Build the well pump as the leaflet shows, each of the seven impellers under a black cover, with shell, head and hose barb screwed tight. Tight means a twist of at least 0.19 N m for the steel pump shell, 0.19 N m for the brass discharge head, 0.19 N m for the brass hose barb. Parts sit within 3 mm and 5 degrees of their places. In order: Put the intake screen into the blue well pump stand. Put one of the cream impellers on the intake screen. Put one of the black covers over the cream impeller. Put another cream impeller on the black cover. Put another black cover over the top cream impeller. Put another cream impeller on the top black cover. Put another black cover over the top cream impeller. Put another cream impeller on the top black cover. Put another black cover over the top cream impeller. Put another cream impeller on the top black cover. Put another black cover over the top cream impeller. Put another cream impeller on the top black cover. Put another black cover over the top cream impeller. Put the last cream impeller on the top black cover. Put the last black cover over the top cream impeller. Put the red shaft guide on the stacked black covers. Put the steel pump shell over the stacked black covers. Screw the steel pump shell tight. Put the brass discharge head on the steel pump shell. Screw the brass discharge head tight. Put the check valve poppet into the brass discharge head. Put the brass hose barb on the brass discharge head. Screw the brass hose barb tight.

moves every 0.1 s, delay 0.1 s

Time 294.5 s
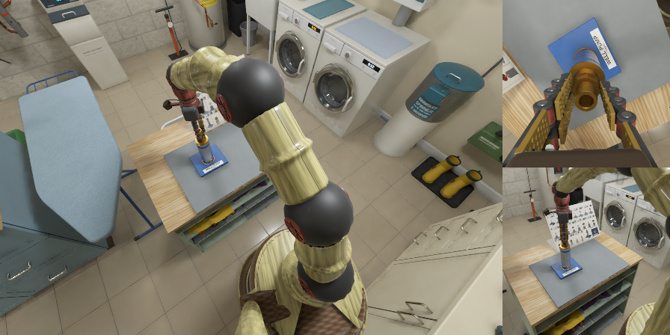C560 R446673393500600499511499401036e502556317

hold
hold
hold
hold
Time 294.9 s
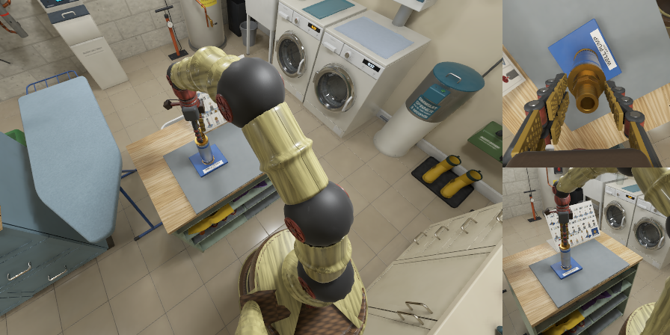C560 R446673392500600499510499401049e501556317

R501498499
hold
hold
R501490499
R501481499
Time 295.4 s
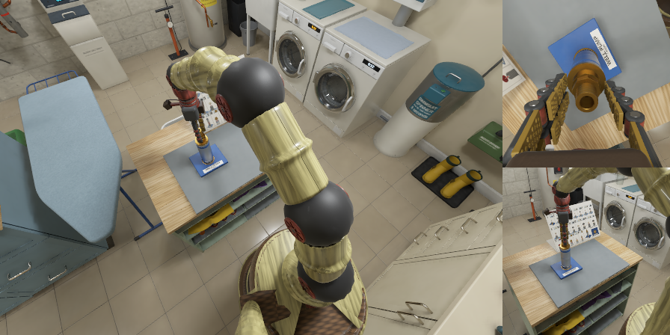C560 R446673392500600499510499401049e501556317

R502468499
R503460497
R504455495
R507455492
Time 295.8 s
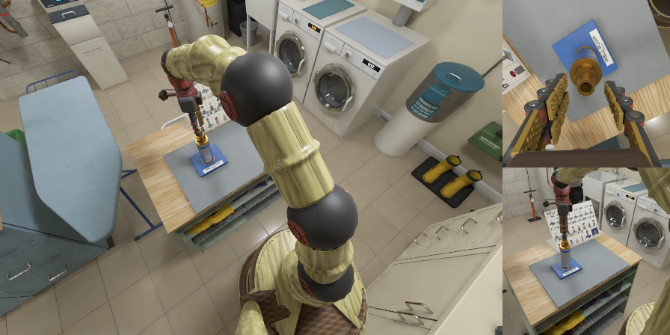C560 R446660392500600499510499401049e504552314

R512459484
R517466478
R516476477
R513486483
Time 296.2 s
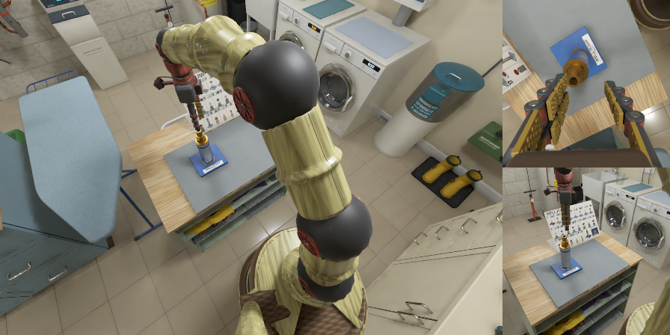C560 R451645386500600499510499401049e509544306

R507494491
hold
hold
hold
